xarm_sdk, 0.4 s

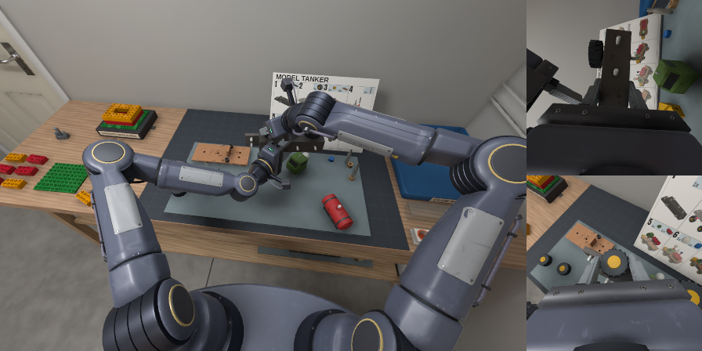R 581 51 1046, 55 46 -70, 63 -78 -2, 52. L 577 -12 993, 85 -53 -2, -1 1 -100, 46. Base. Camera 49 10 1501, 61 8 -79, 12 -99 0
right.set_servo_cartesian([580.8, 50.7, 1046.2, -178.5, -45.6, 38.0])
right.set_gripper_position(400)
left.set_servo_cartesian([576.8, -11.7, 992.6, -90.9, 0.3, -122.2])
left.set_gripper_position(357)
base.move(0.0, 0.0, 0.0)

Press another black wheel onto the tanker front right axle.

right.set_servo_cartesian([580.1, 50.1, 1034.8, -178.8, -44.4, 38.3])
right.set_gripper_position(325)
left.set_servo_cartesian([576.9, -12.3, 1005.1, -91.1, 4.3, -122.2])
left.set_gripper_position(280)
base.move(-0.1, -0.2, 0.0)
